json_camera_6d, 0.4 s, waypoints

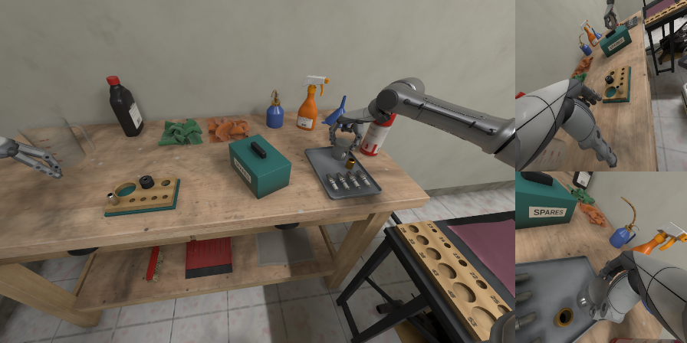R 303 -100 741, 0 74 67, -72 -47 51, 48, tips 13 17 134, 26 82 135, 7 81 135, -11 44 65. L -536 30 474, 0 74 68, -73 46 -50, 104, tips 9 10 133, 25 -112 135, 6 -113 135, -11 -113 131. Base. Head -8 42. Camera 644, 0 -74 -67
{"right": {"position": [0.303, -0.100, 0.741], "rotation": [-0.694, 0.484, -0.533, -0.720, -0.465, 0.515], "gripper": 0.048, "thumb": [0.013, 0.017, 0.134], "index": [0.026, 0.082, 0.135], "middle": [0.007, 0.081, 0.135], "ring": [-0.011, 0.044, 0.065]}, "left": {"position": [-0.536, 0.030, 0.474], "rotation": [0.683, 0.493, -0.538, -0.730, 0.462, -0.503], "gripper": 0.104, "thumb": [0.009, 0.010, 0.133], "index": [0.025, -0.112, 0.135], "middle": [0.006, -0.113, 0.135], "ring": [-0.011, -0.113, 0.131]}, "base": [0.000, 0.000, 0.000], "head": [-0.138, 0.734]}

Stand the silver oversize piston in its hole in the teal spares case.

{"right": {"position": [0.303, -0.132, 0.711], "rotation": [-0.694, 0.484, -0.533, -0.720, -0.465, 0.514], "gripper": 0.034, "thumb": [0.015, 0.041, 0.129], "index": [0.024, 0.069, 0.133], "middle": [0.007, 0.070, 0.132], "ring": [-0.011, 0.045, 0.061]}, "left": {"position": [-0.536, 0.030, 0.474], "rotation": [0.688, 0.495, -0.530, -0.725, 0.472, -0.501], "gripper": 0.104, "thumb": [0.009, 0.010, 0.133], "index": [0.025, -0.112, 0.135], "middle": [0.006, -0.113, 0.135], "ring": [-0.011, -0.113, 0.131]}, "base": [0.000, 0.000, 0.000], "head": [-0.138, 0.733]}
